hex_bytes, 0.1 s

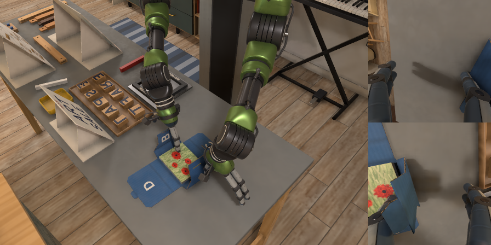R -88 807 682, -8 99 12, -52 -15 84, 126, tips 0 -75 145, 12 74 147, -12 73 147. L 94 802 459, 18 97 -17, -70 24 67, 126, tips 0 72 147, 12 -74 147, -12 -74 147. Base. Camera 845, -3 74 67, 100 3 0

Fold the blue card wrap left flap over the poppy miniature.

8008008008008008000008008008008008008008008008007FC80C7DE80080080000080080E7F9800800800800800800800800800
